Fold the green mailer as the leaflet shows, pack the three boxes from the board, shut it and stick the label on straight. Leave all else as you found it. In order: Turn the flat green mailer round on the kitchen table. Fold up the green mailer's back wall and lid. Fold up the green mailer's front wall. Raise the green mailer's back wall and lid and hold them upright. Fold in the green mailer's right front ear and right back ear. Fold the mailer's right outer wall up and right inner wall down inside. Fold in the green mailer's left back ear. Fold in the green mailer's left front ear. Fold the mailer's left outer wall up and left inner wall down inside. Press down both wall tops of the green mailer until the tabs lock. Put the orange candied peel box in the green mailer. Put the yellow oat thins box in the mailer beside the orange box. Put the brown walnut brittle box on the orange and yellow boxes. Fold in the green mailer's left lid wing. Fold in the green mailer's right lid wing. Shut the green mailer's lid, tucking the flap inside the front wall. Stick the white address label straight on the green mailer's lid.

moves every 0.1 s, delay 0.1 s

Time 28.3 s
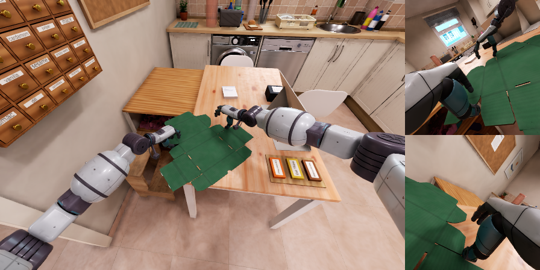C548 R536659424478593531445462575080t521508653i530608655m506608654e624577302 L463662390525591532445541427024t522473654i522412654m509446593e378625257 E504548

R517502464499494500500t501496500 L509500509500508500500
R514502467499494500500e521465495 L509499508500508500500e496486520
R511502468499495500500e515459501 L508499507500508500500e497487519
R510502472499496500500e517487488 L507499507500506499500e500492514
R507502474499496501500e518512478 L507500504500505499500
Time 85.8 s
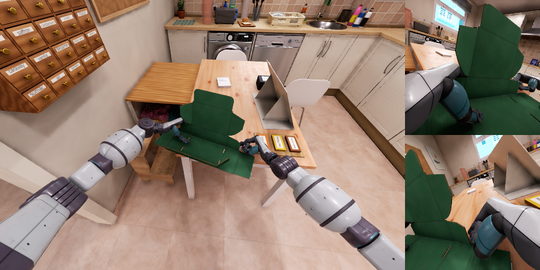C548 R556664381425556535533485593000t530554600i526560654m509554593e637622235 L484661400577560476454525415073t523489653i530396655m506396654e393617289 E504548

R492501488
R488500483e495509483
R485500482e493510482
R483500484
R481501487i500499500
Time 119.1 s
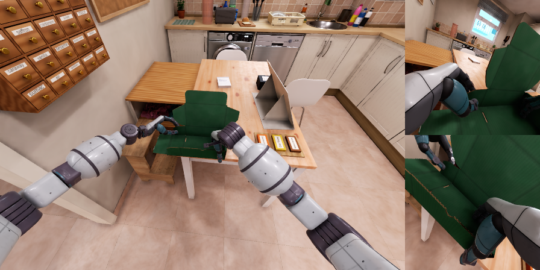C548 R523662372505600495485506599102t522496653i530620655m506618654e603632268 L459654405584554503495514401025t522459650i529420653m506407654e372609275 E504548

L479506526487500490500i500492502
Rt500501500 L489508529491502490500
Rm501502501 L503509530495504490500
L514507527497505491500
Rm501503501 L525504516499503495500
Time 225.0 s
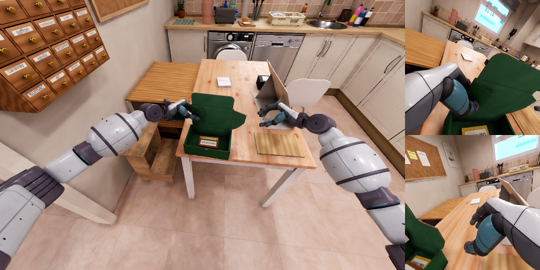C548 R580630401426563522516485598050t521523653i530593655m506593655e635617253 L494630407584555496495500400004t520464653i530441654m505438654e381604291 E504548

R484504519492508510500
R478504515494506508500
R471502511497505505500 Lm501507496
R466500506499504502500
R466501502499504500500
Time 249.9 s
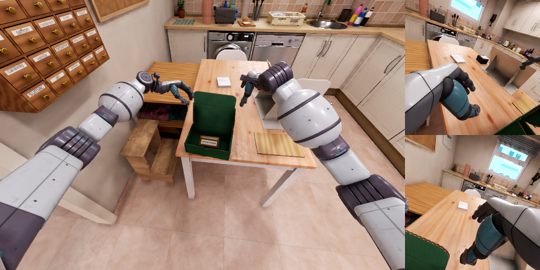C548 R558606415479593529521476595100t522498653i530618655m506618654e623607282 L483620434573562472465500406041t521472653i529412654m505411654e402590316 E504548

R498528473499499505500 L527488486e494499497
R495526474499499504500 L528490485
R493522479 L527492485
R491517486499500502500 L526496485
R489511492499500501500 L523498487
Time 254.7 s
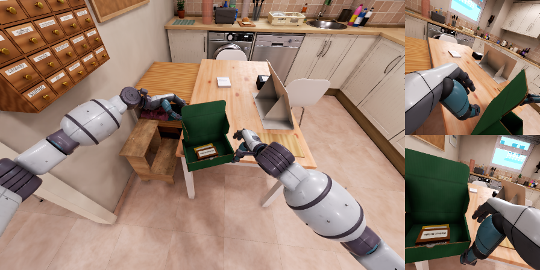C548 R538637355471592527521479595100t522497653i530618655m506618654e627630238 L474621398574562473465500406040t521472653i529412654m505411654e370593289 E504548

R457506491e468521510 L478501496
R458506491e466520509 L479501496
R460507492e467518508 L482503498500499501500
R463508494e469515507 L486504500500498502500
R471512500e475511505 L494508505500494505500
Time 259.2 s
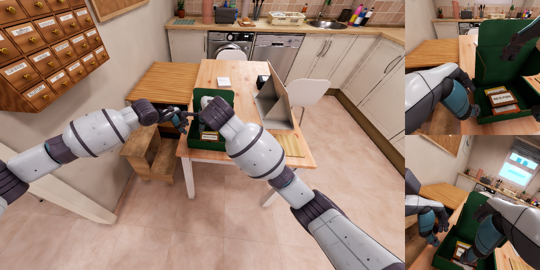C548 R503612384486594529512472595100t521498653i530618655m506618654e593626284 L479638391550586496501495400040t521472653i529412654m505411654e367590288 E504548

R502444513501502492500e487468539 L507507499
R502451520500502493500e487467537 L505507499
R503457528500502494500 L504506500
R505467538500501495500 L503506500
R507477548500501496500 L501505500
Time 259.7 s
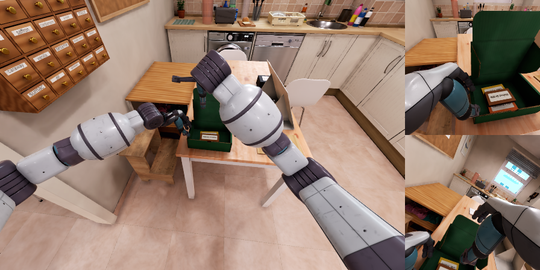C548 R506584397500595530512470595100t521498653i530618655m506618654e585606306 L482643391550586496501495400040t521472653i529412654m505411654e370593289 E504548

R507484553501501497500e491473522 L500505500
R507489553501501498500e492474519 L500505500
R507494551e491479515 L500505500
R506498548501500500500e491483512 L500504501
R506505544e492488509 L500505500
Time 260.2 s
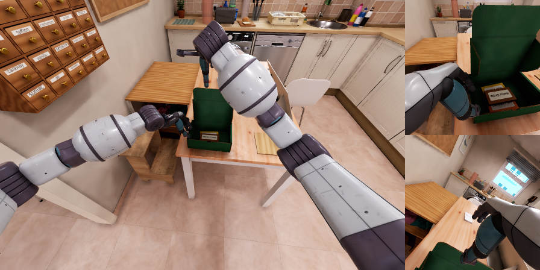C548 R509579425504595529512470595100t521498653i530618655m506618654e579593316 L482645391550586496501495400041t522473653i530412654m505411654e370594288 E504548

R505510538e493492506 L500505500
R503519525 L500507500
R502527512 L499508500t498499500
R501533504 L499509499499500501500i500499501m501500501
R501531501 L500510499t497499500
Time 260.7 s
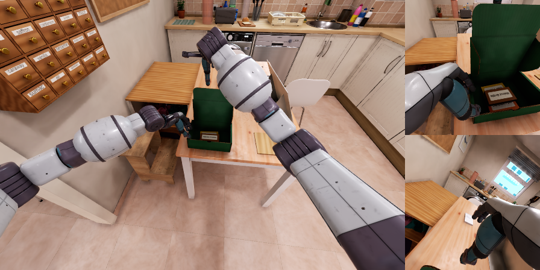C548 R511589436504595530512470595100t521498653i530618655m506618654e577594317 L482645391550586496500496400040t523473653i530412654m505411654e370595289 E504548

R500520501 Le500500500
Lt496499500i499498501
R499501502
Lt495499500
hold
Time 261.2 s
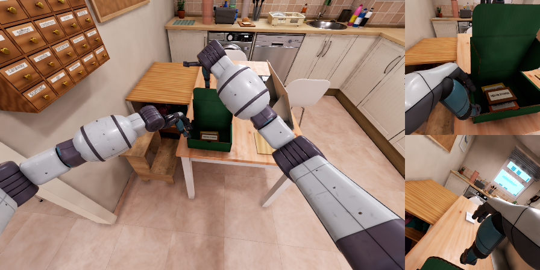C548 R511594436504595531512469594100t521498653i530618655m506618654e577596315 L482645391550586497501496400040t523472653i531413655m506412655e370594289 E504548

Lt494499500i498498500
R500501502
R500502503 Li498497500
Lt493499500m501500500
Lt493499499
Li498497500
hold
R499501495 Lt493500499
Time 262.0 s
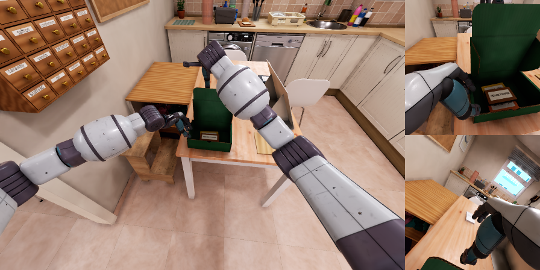C548 R511594437504595531512469594100t521498653i530618655m506618654e577596315 L482645391550586497501496400040t523472653i530412654m506411655e370594289 E504548

R498501484 Lm501501499
R496502475e510510491 Lt492500500m501501500
R496503472e510510491
R496504473 Lt497498500i499500500
R496507473 Lt499495499i499503500m500503500
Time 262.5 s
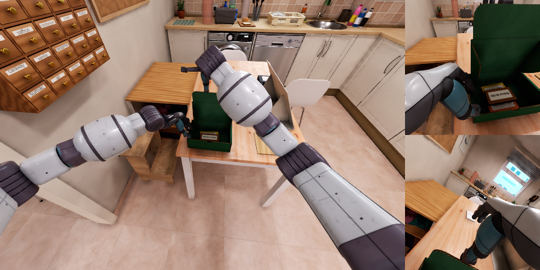C548 R509595424503595531512468594100t521498654i530618655m506618654e581602311 L482645391550586496501495400040t522472653i530412654m505411654e370594289 E504548

R495508473498500500500
R495510473 Lm500502500
R496510475498500500500 L499510499t498497500
R497512478t500498499e506508492 Lt498498500i500501500
R497512480498500500500 Lt498499500i499500500m501500500
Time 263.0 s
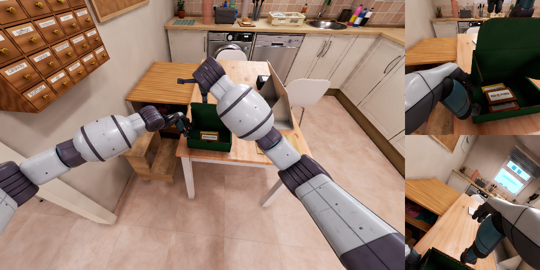C548 R507600409503595530512470595098t521499654i530618655m506618654e584609305 L482645391550586497501496400038t524471653i530413654m505412654e370594289 E504548

R497513481497500500500t500497499 Lt498500500
R498510486
R499505494 Li499499500
Rt500496500 Lt497501500
hold
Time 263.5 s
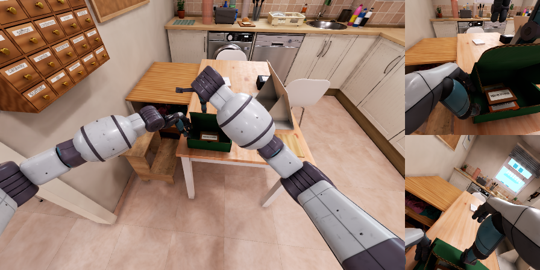C548 R507603403503596528512472595099t522499653i530618655m506618654e585612302 L482645391550586497500496400038t524471653i531413654m506412654e370594289 E504548

hold
R498513490499500500500
R496525479498500500500 L500509499
R496531474497500500500 L500508499
R497530476t500498499e506516483 L499505499
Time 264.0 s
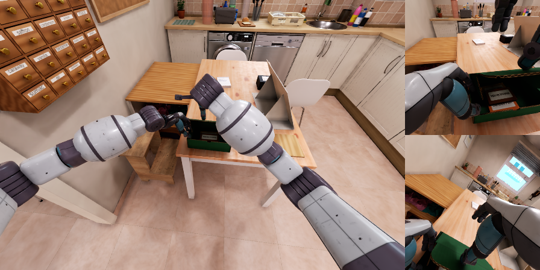C548 R506611395503597525512474596101t521497653i530618655m506618654e586617297 L482645391550586497500496400038t524471653i531413654m506412654e370594289 E504548

R498528481497500500500e506513485 L496500500
R498525485497500500500e503510487 L492494501
R498520489497500500500t499499500e502508490 L485489503
R498516492e501506492 L481489505500501499500
R499512494499500500500e501505494 L482494510500502498500t499501500m500499500
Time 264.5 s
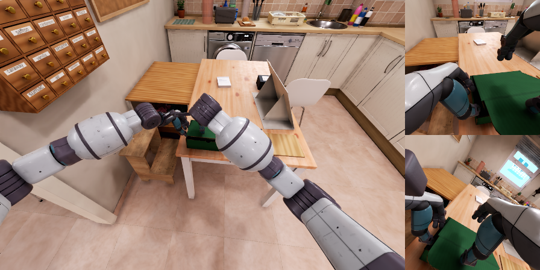C548 R505623387503598521512478597101t521497653i530618655m506618654e588623290 L477642392550586496500495400039t521471653i530412654m506412654e367590287 E504548

R499509496 L487498515500502497500t500501500
R500508498 L492503521500503496500
R500506499t500499500 L496504525501504494500
R500506499t500501500 L497505526501504493500
R500506498t500501500 L497505526500504494500
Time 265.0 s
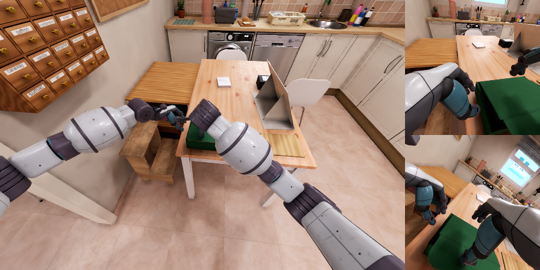C548 R504627385503598521512479597101t521496653i530618655m506618654e588624288 L473642403557582493493496400040t521472653i530412654m506411654e369590290 E504548

R500506498 L497504527500504494500
R500506499 L498504527501503494500e515504512
R500506499 L497505526501503493500e516506512
R500505498 L497505526501504493500
R500506498t500501500 L497506526501504494500
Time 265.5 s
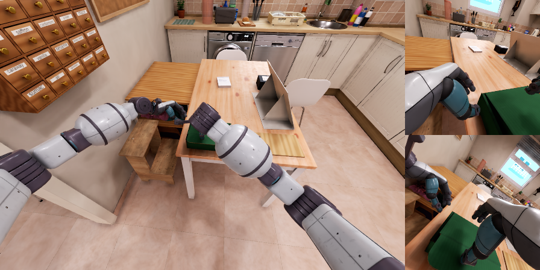C548 R504629384503598521512479597100t521498653i530618655m506618654e589625286 L471644417566574488485498401040t521472653i530412654m506411654e378593298 E504548

R500506499 L498506526501504495500
R500506498 L500508525500503495500
R500507498 L503510524500503495500
R500507499 L506511523500503496500
R500507499 L509512523499503496500
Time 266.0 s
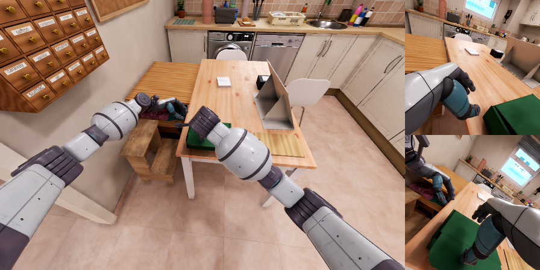C548 R504632383503598521512479597099t521498653i530618655m506618654e589627285 L472648431572567483478500403040t521472653i530412654m506411654e396599307 E504548

R500506498 L509513523499503496500
R500507498 L510513522499503497500
R500506499t500499500 L512512517499503497500
R500506499 L515509513500503498500
R500506499 L519508506500502499500
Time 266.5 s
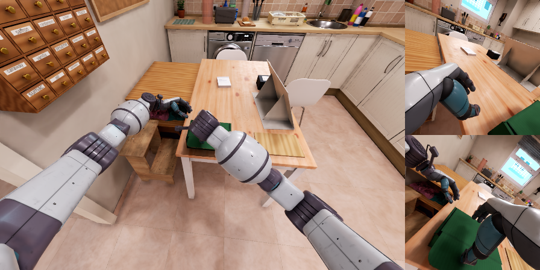C548 R504636383503598521512479597099t521498653i530618655m506618654e589628283 L478654441576561477471500404040t521472653i530412654m506411654e420595320 E504548

R500506499e502499499 L523506500500502499500
R500506499 L524506497500502499500
R500505499 L525505497500502500500
R499506499 L526506496499502500500
R499506499t500499501 L526504496499502499500
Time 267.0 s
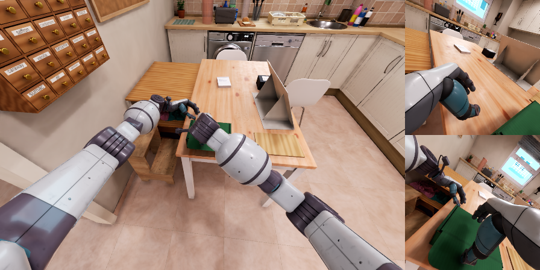C548 R504639382503598521512479597100t521498653i530618655m506618654e590628282 L492657440576560474468500405040t521472653i530412654m506411654e431595322 E504548

R500505499 L525503496500502499500
R500504499t501499500 L525503495
R500504499 L525502493500501500500e501506497
R499504499 L524502491e497507495
R499503500 L524501492e496509494
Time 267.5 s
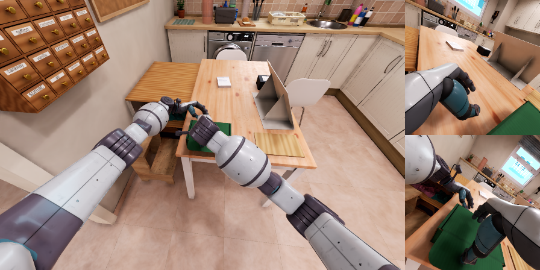C548 R504641382503598521512479597100t522497653i530618655m506618654e590629281 L505658437575559472465500406040t521472653i530412654m506411654e434598322 E504548

R500504500 L523501490e496511493
R500509499 L520501487e491513491
R500512499500500500500 L515500486e487512490
R500510499 L508501490
Rt500502500 L502501496
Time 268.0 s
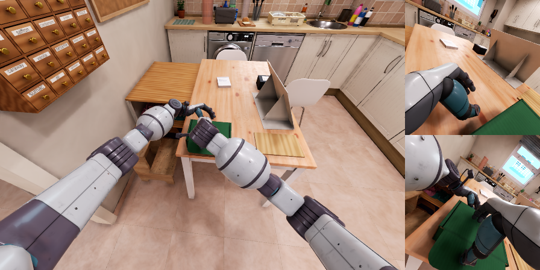C548 R504644382503598520512480597102t522495653i530618655m506618654e590630280 L515659431575559472465500406040t521472653i530412654m506411654e430603318 E504548

hold
Rt500503500
Rt500504501
hold
Rt499505501 L500500501
R499506500504500500500 L500500500
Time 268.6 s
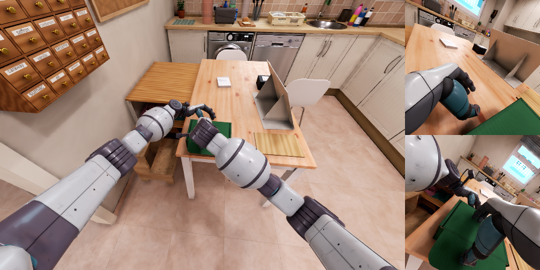C548 R504644381503598520512480597102t522496653i530618655m506618654e590630280 L515659430576559472465500406040t521472653i530412654m506411654e430603317 E504548

R498510498507500499500 L499500499
R498513498510500498500t500504500 L497501498
R499512500513500498500t501504500 L497500497
R500510502512500499500 L497501498500499500500
R501508504509500499500t503501501e507503492
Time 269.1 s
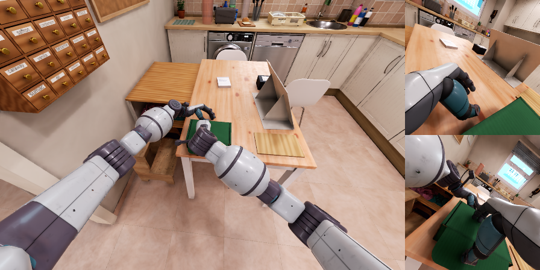C548 R503647381504594533511466593097t519500653i530618655m506618654e592633274 L514658429576559472465500406040t521472653i530412654m506411654e427605316 E504548

R501507506506500499500
R501507505504500499500t504500501 L500502501
Rt504500501
R501506503
R501504503500500500500t504500501
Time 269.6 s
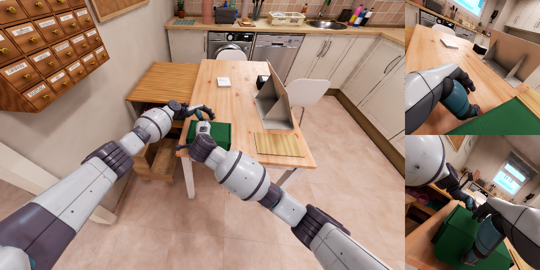C548 R503647382505592538511461592099t520499653i530618655m506618654e593633275 L514658429576559473466500406040t521472653i530412654m506411654e427605316 E504548

R501501501497500501500 L500501501
R500495499492500502500t504501500
R499489496488501502500
R499483494487501501500t503501500
R499479491488500501500t501500500
